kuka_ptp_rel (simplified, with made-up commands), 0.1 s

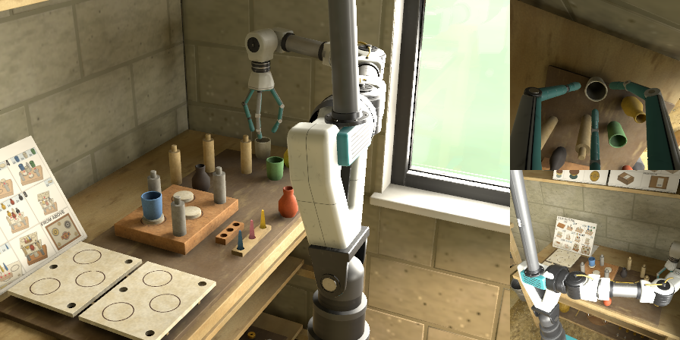R joints 96 78 -87 66 -92 94 0, 515 -619 105, 0 0 -100, -98 21 0, 66, tips 0 -40 199, 34 20 199, -34 20 199. Torso joints 287. Base. Camera -429 1189 887, 43 -80 -41, -88 -47 -2

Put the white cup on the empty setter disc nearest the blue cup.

PTP_REL {A1 -0.98, A2 0.10, A3 -0.24, A4 0.12, A5 0.28, A6 -1.18, A7 0.04}
GRIP(66.6)
